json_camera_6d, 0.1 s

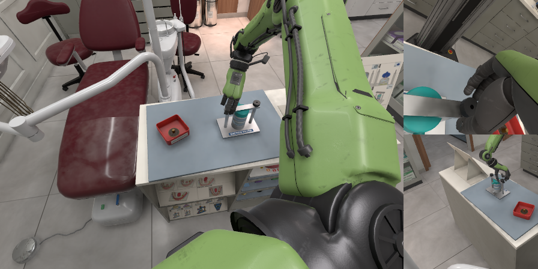R 108 -108 681, -13 53 84, -25 80 -54, 35, tips 15 22 125, 23 72 125, 6 72 125, -10 40 66. Base. Camera 641, 0 -59 -81
{"arm": {"position": [0.108, -0.108, 0.681], "rotation": [0.960, 0.279, -0.029, -0.250, 0.803, -0.541], "gripper": 0.035, "thumb": [0.015, 0.022, 0.125], "index": [0.023, 0.072, 0.125], "middle": [0.006, 0.072, 0.125], "ring": [-0.010, 0.040, 0.066]}, "base": [0.000, 0.000, 0.000]}

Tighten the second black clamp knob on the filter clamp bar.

{"arm": {"position": [0.108, -0.106, 0.683], "rotation": [0.959, 0.281, -0.030, -0.252, 0.802, -0.542], "gripper": 0.035, "thumb": [0.015, 0.022, 0.125], "index": [0.024, 0.073, 0.126], "middle": [0.006, 0.072, 0.125], "ring": [-0.010, 0.040, 0.065]}, "base": [0.000, 0.000, 0.000]}
